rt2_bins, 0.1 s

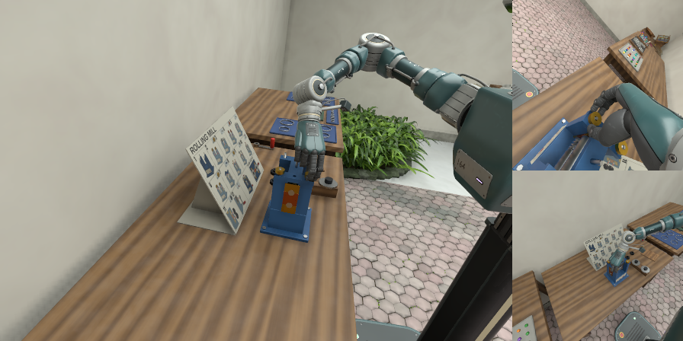R 439 -79 982, 0 0 -100, -15 99 0, 22, tips 16 29 124, 25 66 125, 6 67 125, -10 43 56, -22 42 51. Base. Camera 533 618 1362, 7 -87 -49, -99 -12 8

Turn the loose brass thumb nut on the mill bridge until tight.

0 129 128 128 128 128 169 161 128 126 128 128 128 128 128 130 128 128 127 129 128 128 129 128 128 128
